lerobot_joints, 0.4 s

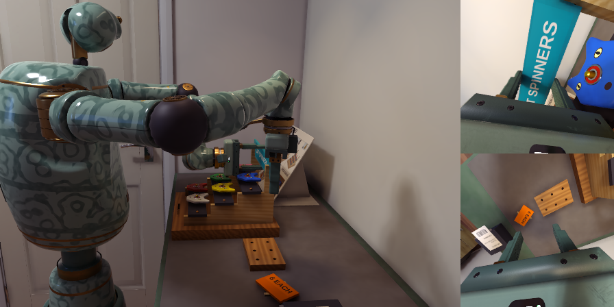R joints 97 54 -84 94 134 -121 -75, 491 -311 242, 0 0 -100, 38 92 0, 61. L joints 97 11 -128 105 25 -108 -109, 570 20 215, 99 -14 0, 1 0 -100, 58. Torso joints 396. Base. Camera 201 -1038 504, 24 94 -24, 97 -24 2
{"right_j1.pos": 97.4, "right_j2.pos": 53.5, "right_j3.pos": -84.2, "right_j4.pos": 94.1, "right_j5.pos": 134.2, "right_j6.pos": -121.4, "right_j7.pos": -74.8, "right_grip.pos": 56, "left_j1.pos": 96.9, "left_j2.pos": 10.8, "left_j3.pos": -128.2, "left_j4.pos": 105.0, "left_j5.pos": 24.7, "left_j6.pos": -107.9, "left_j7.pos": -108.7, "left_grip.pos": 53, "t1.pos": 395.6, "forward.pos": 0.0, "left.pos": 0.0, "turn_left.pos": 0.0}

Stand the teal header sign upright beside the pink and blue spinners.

{"right_j1.pos": 97.4, "right_j2.pos": 53.5, "right_j3.pos": -84.2, "right_j4.pos": 94.0, "right_j5.pos": 134.2, "right_j6.pos": -121.4, "right_j7.pos": -74.8, "right_grip.pos": 56, "left_j1.pos": 96.3, "left_j2.pos": 10.7, "left_j3.pos": -128.5, "left_j4.pos": 104.5, "left_j5.pos": 24.2, "left_j6.pos": -107.9, "left_j7.pos": -108.4, "left_grip.pos": 44, "t1.pos": 395.6, "forward.pos": -0.1, "left.pos": 0.0, "turn_left.pos": 0.0}
